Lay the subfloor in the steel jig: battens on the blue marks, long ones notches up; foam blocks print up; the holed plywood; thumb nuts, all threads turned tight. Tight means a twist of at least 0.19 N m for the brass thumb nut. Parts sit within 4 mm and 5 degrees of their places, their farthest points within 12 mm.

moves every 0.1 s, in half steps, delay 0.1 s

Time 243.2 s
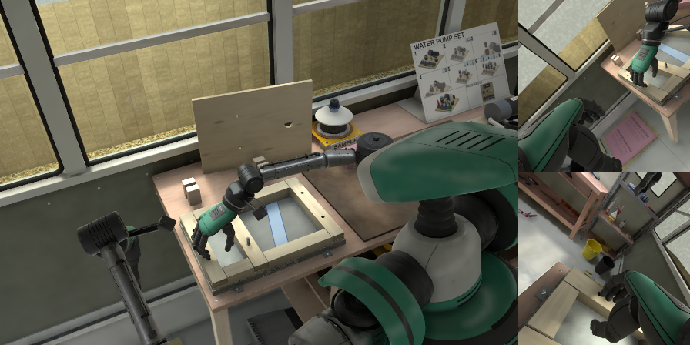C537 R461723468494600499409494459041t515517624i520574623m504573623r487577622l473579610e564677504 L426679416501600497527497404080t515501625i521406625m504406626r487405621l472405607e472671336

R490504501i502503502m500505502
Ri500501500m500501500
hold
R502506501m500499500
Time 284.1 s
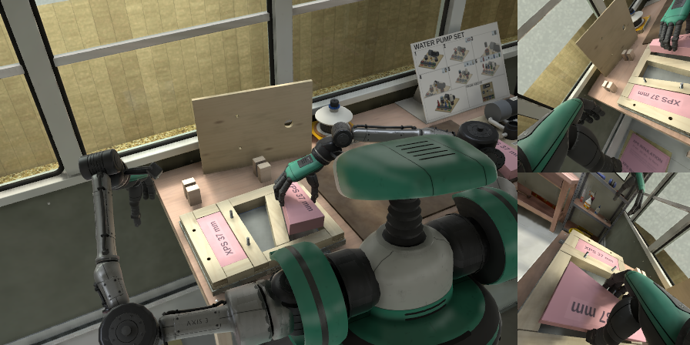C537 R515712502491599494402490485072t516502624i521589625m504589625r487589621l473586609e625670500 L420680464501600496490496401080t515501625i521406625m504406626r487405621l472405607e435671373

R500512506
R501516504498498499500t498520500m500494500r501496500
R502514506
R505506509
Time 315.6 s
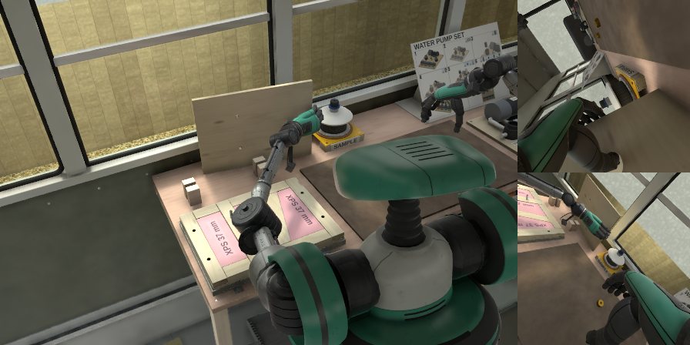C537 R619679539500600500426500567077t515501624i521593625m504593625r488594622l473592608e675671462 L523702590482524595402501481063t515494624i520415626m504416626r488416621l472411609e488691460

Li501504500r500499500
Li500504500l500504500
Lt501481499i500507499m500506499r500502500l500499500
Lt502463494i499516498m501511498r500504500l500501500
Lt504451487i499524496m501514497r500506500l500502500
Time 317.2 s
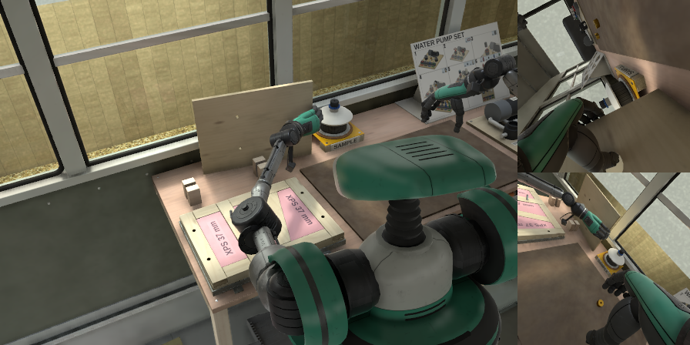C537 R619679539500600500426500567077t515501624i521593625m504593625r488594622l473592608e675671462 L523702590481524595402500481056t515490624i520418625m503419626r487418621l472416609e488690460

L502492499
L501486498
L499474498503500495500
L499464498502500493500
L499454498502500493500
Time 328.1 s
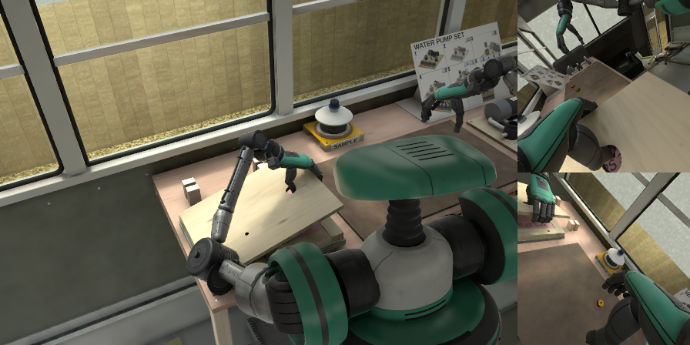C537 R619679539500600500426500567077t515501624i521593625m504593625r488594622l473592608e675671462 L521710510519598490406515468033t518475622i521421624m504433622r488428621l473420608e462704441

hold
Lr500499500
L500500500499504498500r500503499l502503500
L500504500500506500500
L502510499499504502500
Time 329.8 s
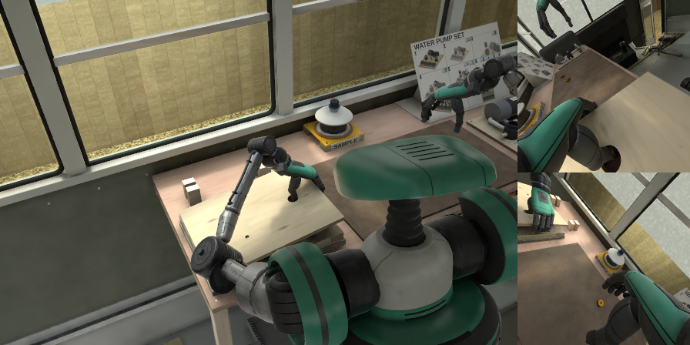C537 R619679539500600500426500567077t515501624i521593625m504593625r488594622l473592608e675671462 L521720510508599485405503469033t517476622i521421624m504433622r488427621l473419609e464704442

L499506498498502501500t497469490i501522497r500499500l501503500
L499516498497500503500
L500522500497500505500
L500520500497500505500
L499522498r500503500l500505501
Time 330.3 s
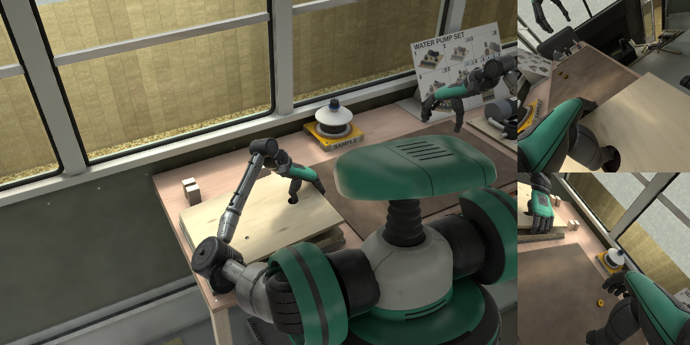C537 R619679539500600500426500567077t515501624i521593625m504593625r488594622l473592608e675670462 L522722510505599484405500468033t517476622i522421624m504433622r488426620l473419608e464704442

L498526499495502506500t498476493i500517498l500504501
Lt499491498i500505500r500501501l500501500
Lt501500500i500499500m500499500r500500501l500499500
L496524499493500504500t501500500i500498500m500498500r500498501l500498500
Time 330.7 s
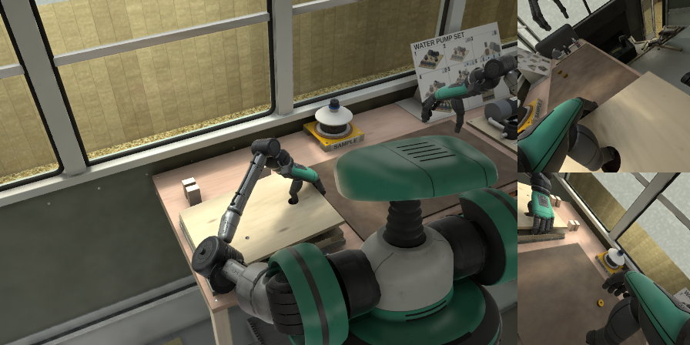C537 R619679538500600500426500567077t515501624i521593625m504593625r488594622l473592608e675670462 L522722510504599485405499468036t517478622i522422624m504433622r488427619l473418609e464704442

L496524499t499500500i500497501m500497501r500497501l500497500
Lt499500500i500496501m500496501r500496502l500497500
Lt499505500i500492501m500490502r500493502l501496500
Lt498514501i499484501m500480503r499485502l500492499
Lt498518501i499480501m500476503r499484502
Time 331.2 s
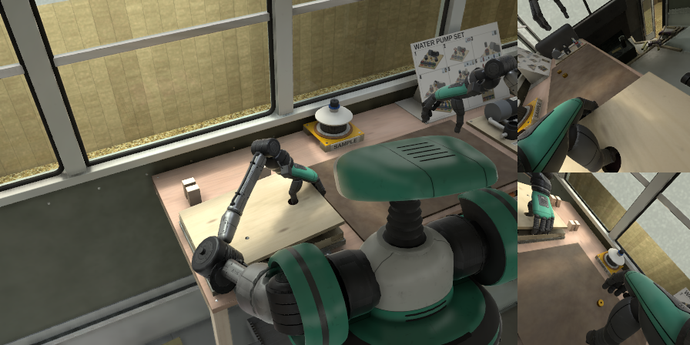C537 R619679538500600500426500567077t515501624i521593625m504593625r488594622l473592608e675670462 L521722510504599485405499468043t517482623i522419624m504430621r489425619l473413609e464704442

Lt499512501i499482500m500474502r498482502l499497500
Lt499504501i500497501m499475503r498481502
Li500506501m499477503r498482501
L504522501i500509501m499480503r498482501
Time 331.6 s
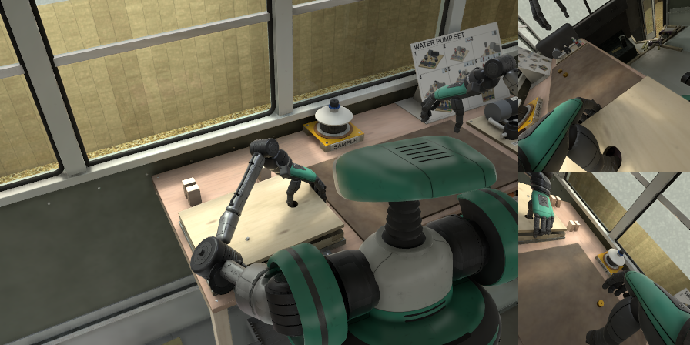C537 R619678538500600500426500567077t515501624i521593625m504593625r488594622l473592608e675671462 L521722510504599485406499467075t515496624i521401625m504411622r488413620l472408608e464704442

L502496499t500499500i500507500m499491502r499495501
L498470499i500504500m500509501r501505501
L498444499m500514501r501509501e497470511
L499438498m501512500
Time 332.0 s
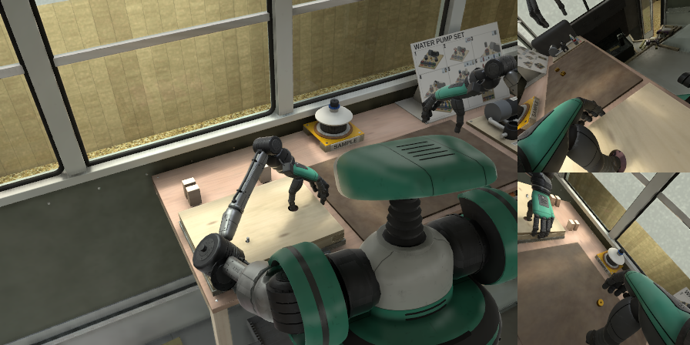C537 R619679539500600500426500567077t515501624i521593625m504593625r488594622l473592608e675671462 L521718510502598482405496468073t515496624i521410626m504405626r487406622l472408608e464701444

L501458498
hold
Lr500501500
hold
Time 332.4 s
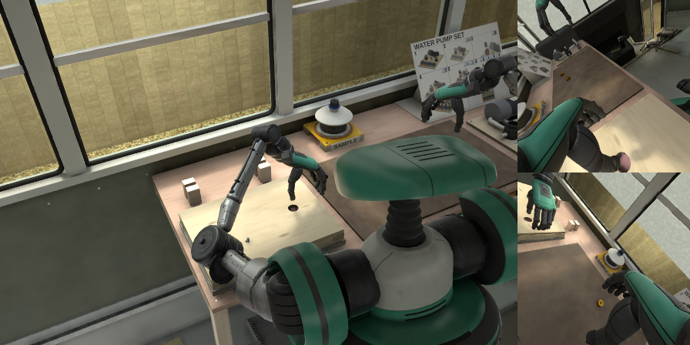C537 R619679539500600500426500567077t515501624i521593625m504593625r488594622l473592608e675670462 L521712510502598482405496468070t515496624i521410626m504410625r487409622l472408608e464698445

hold
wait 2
Rt500499500i501502500m500501500r500499500
Rt500495500i502506500m501505500r500483497l501494502
Rt500490500i502509500m502509500r501456480l504468499
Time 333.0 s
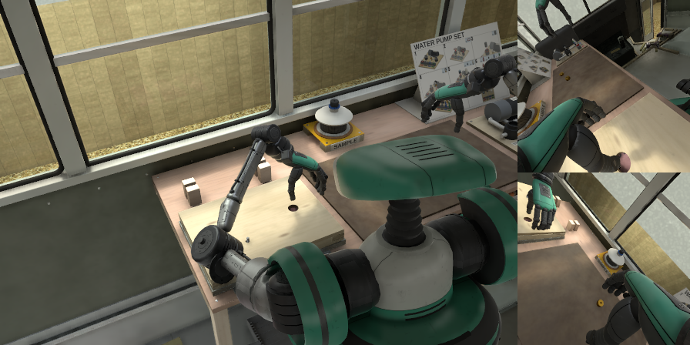C537 R619679539500600500426500567079t515500624i521594625m504593625r488593621l473592608e675670462 L521713510502598482405496468070t515496624i521410626m504410625r487410622l472408608e464698445

Rt500489499i502508500m502511500r502452460l507448478
Ri501506499m502509500r502467450l505456456
Ri501503499m501505500l502481454
Rl500498475
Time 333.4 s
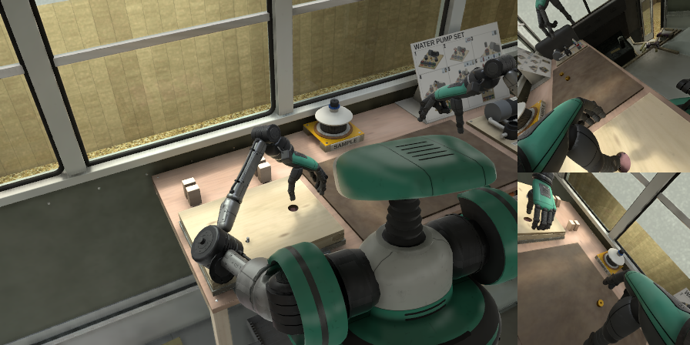C537 R619679539500600500426500567096t515488623i523603625m506606626r490540571l479538570e675670462 L521713510502598482405496468070t515496624i521410626m504410625r487410622l472408608e464698445

Rr500500496l500501490
R501502502500502500500t500502501i500499500m500498500r500500498 L496498499
R504510513500508500500t500508501i500494500m500492500 L481492493502494499500
R508524529500516500500t500512501i500491500m500489500 L462486484502488501500
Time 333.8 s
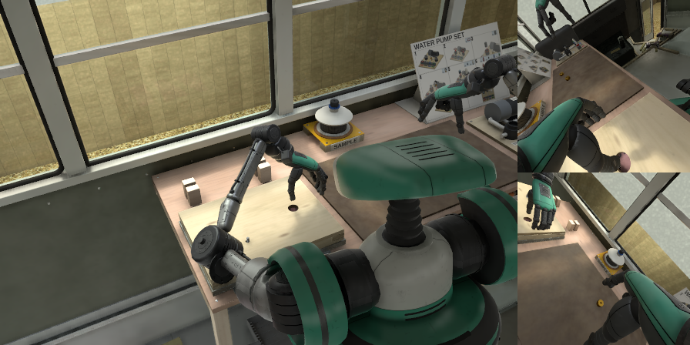C537 R619679539500600500426500568096t515489623i523600626m506605626r490540566l479539560e675671462 L521712510502598482405496468070t515496624i521410626m504410625r487410622l472408608e463699445

R514544554500528500500t500513501m500489500 L433476469504476501500
R520560575500540500500i501492499m500489500 L407466460504468501500
R524572591500548500500i500490500m500488500 L390458453506462500500
R526578599500552500500t500503498i500490500m500488500 L383456448505460503500
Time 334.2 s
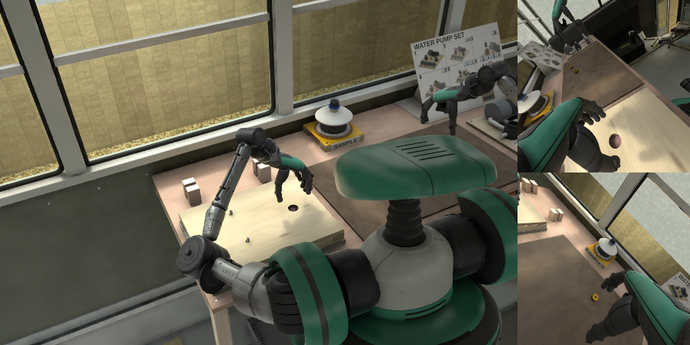C537 R623689551500600499443500582071t515504626i524589626m506591626r490540566l479539560e673671465 L506707504504599486413497451070t515496624i521410626m504410625r487410622l472408608e451699432

R529582602502554499500t500507499i500490500m500489500 L381454447505458503500
R529584602501556498500t500510500i500496500m500495500 L379454448505458503500e441474403
R529582602502556499500t500506500i500500499m500499500 L379456448505460503500e449468402
R528580602502556499500t500505500i500496499m500496499l500500499 L381456447504460505500
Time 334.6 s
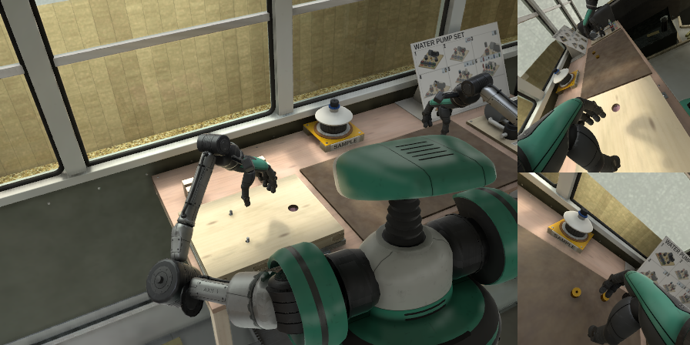C537 R628705571500600499476501597053t515511624i524579626m506579626r490540566l479539560e667673475 L483698493506600492430498428070t515496624i521411626m504410625r487410622l472408608e439694413

R526576599502552499500t500501500i500498500m500498500 L381456447504458505500
R524570589502548499500i500500501m500499500 L381454447504458505500
R519554567502538499500t501509499i500497500m500496499r500500499l501501499e446504549 L381454447504458505500
R513536546502526499500t500502500i500499500m500501500r501500500l501500500 L383454448504460505500
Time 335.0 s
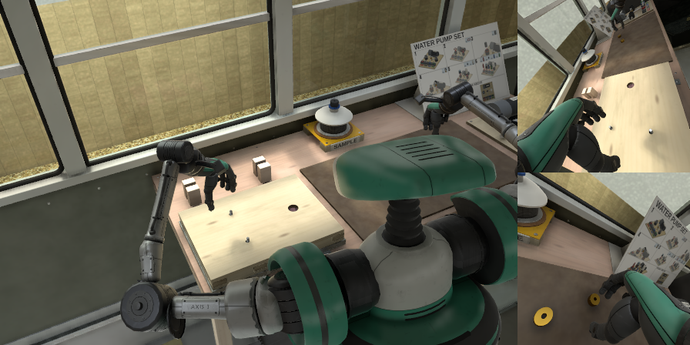C537 R633720590499600499510501599050t515513625i524579626m506577625r490540566l478539559e656675486 L458689483504600497454499411070t515496624i521411626m504410625r487410622l472408608e434687394

R507516525t500504500i500497500m500498500 L388456451504460505500
R502506508501506498500t500498500i500501500m500502500r500500501 L397462455502464506500
Rt500499500m500501500 L421470465501472504500
L445478474501482504500
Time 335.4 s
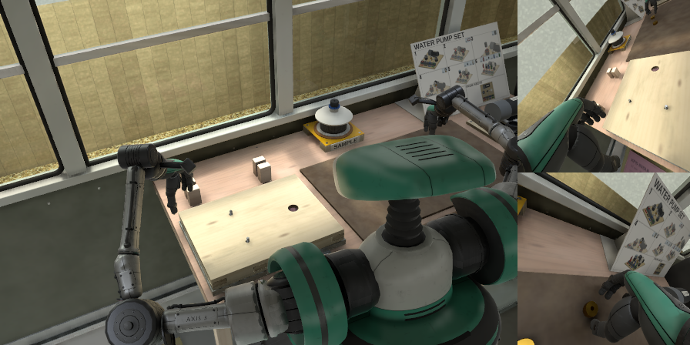C537 R635723594500600500519500598045t515517624i524577625m506577625r490540566l479539559e652675488 L435680472501600500481500402070t515496624i521411626m504410625r487410622l472408608e434679381

L471490487501490502500
hold
hold
hold
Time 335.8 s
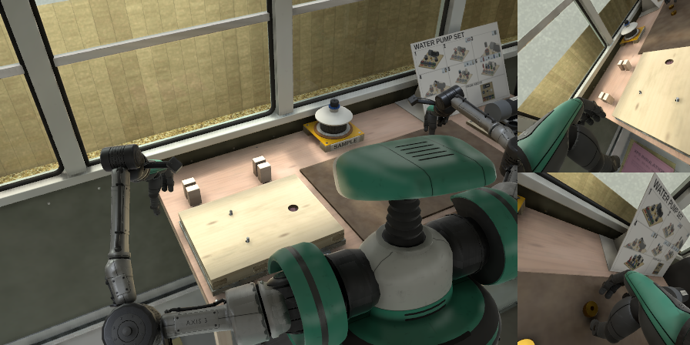C537 R635723594500600500519500598046t515517624i524577625m506577625r490540566l479539559e653675488 L431679471501600500485500401070t515496624i521411626m504410625r487410622l472408608e434678379

hold
R498506501
R496516499500498500500
R494526500
R496532499
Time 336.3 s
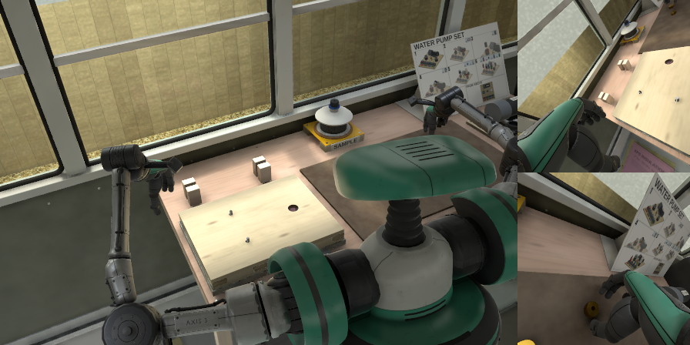C537 R634725594500600500518500598046t515517624i524577625m506577625r490540566l479539559e652675488 L431679471500600500485500401070t515496624i521411626m504410625r487410622l472408608e434678379

R498528499
R499520498t500503500i500497500m500498500
R500510500t500508500i500492500m500492500
Rt500512500i500488500m500488500
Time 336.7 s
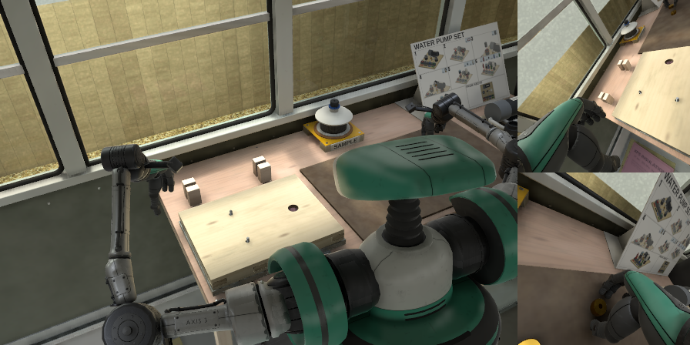C537 R634730594500600500518500598043t515518624i524576625m506576625r490540566l479539559e652677488 L431679471500600500485500401070t515496624i521411626m504410625r487410622l472408608e434678379

R500500500t500511500i500488500m500488500
Rt500510500i500495500m500495500
Rt500498500i500499500m500495500
Rt500504499i499497499m500498499
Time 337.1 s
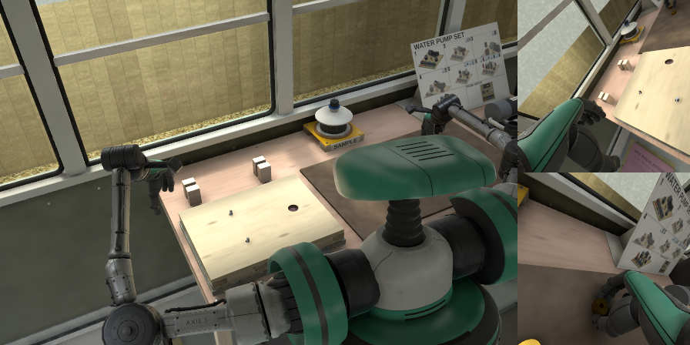C537 R633731594500600500518500598024t515526625i524567626m506565626r490540566l479539559e652677489 L431679471500600500485500401070t515496624i521411626m504410625r487410622l472408608e434678379

Rt501509497i499493498m500495498r500500497l500501498
Rt501517495i499491497m500495497l501500497
Rm500494498r500500497l501500497
R499498498t501517496i499491498r500500497l501500497
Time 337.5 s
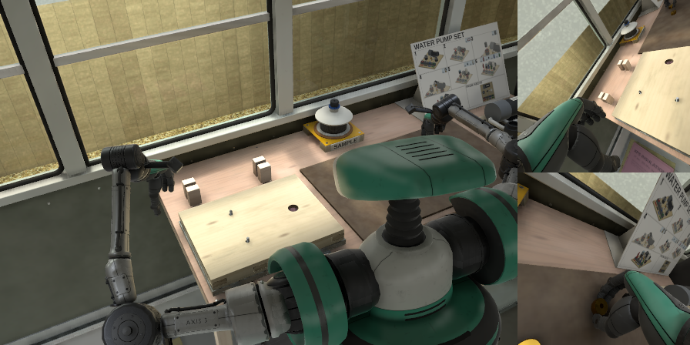C537 R634731594500600500518500598022t515527624i524565625m507564625r490540563l479539557e652677489 L431679471500600500485500401070t515496624i521411626m504410625r487410622l472408608e434678379

R489490491500498500500t502516496m499493498r500500497
R475480480500494500500r500500497l500500498
R450468463501488502500r500500497l500500498
R427462442500482500500
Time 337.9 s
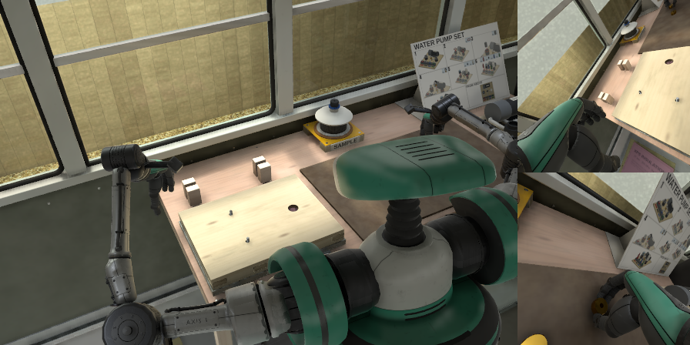C537 R630729591500600500516500599022t515528624i524565626m506564625r490540560l479539554e655676486 L431679471500600500485500401070t515496624i521411626m504410625r487410622l472408608e434678379

R404462428500476500500i498490497r500501497l500501498
R393470419498472501500e525488478
R388480414498472501500e516488485 Le499496498
R385486412498472501500
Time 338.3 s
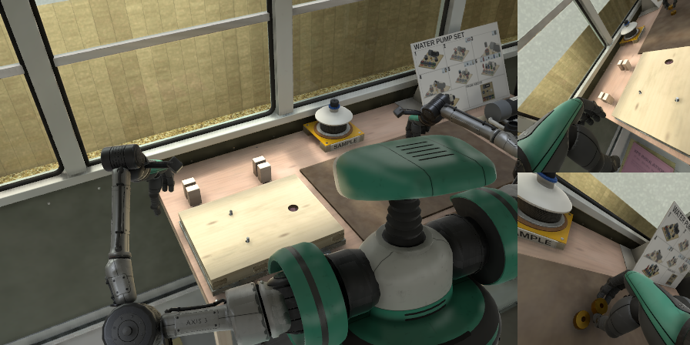C537 R611722577500600500499500600022t515527624i524565626m506564625r490541557l479540552e660674482 L431679471500600500485500401070t515496624i521411626m504410625r487410622l472408608e434678379

R383486411498472501500r499501499l500501499
R385488411498470501500
R384490409498470501500
R383490411498472501500r500502499l500501499e478490519
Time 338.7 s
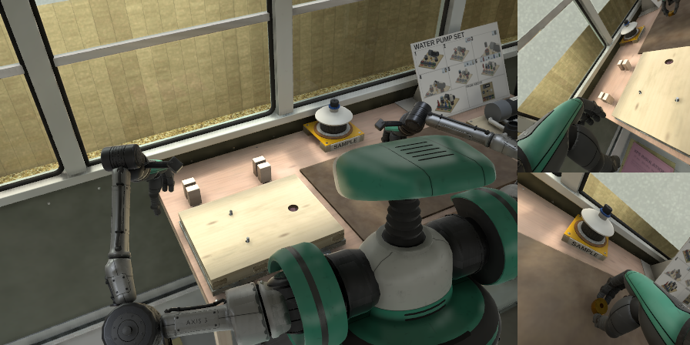C537 R586719557500600500477500597022t515527624i524565626m506564625r490541556l478541551e660674483 L431679471500600500485500401070t515496624i521411626m504410625r487410622l472408608e434678379

R383492411498472501500
R385490412498472501500
R387492410498470501500
R385488411498470501500e448492536 L500498500
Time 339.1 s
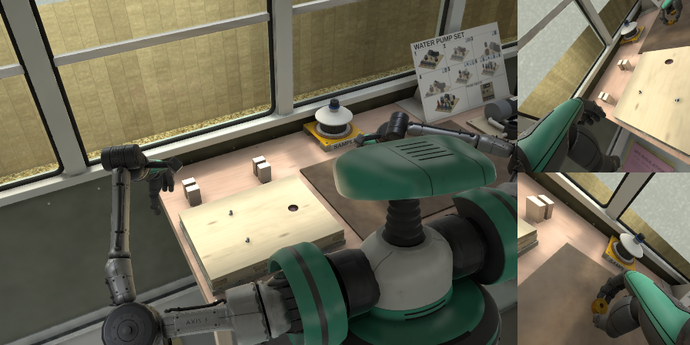C537 R566718542500600500461500592022t515527624i524565626m506564625r490543556l478542550e653673488 L431679471500600500485500401070t515496624i521411626m504410625r487410622l472408608e434677379

R385490412500472500500e438488539
R385488412500472500500e428486540
R387490410500472500500e419490538
R385486412498472501500e414492535
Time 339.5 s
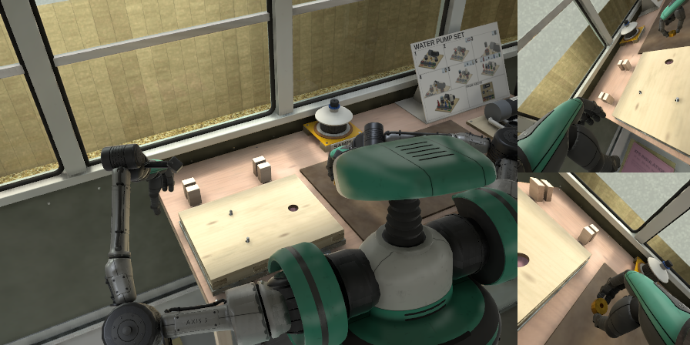C537 R540716522501600500442500581022t515527624i524565626m506564625r490543556l478542550e639670496 L431679471500600500485500401070t515496624i521411626m504410625r487410622l472408608e434678379

R387490412498472501500e404490530
R387492412498472501500e399490525
R387490412500472500500e395488518
R387492412500472500500e391492511
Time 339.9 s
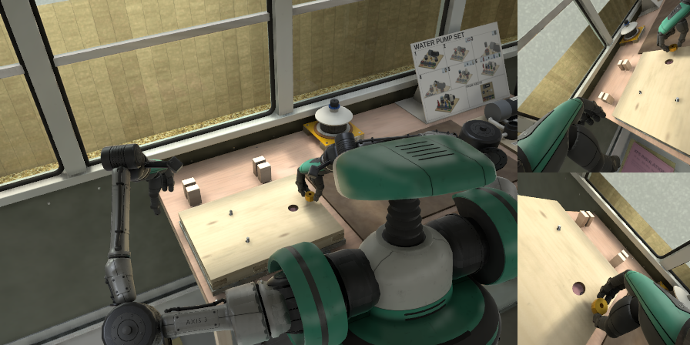C537 R517714504501600499427502568022t515527624i524565626m506564625r490543556l478542550e619668501 L431679471500600500485500401070t515496624i521411626m504410625r487410622l472408608e434678379

R385486412501472502500e388490501
R387488412501472502500e388492493
R392490415500472500500e392494486
R401490423500476500500e400496479
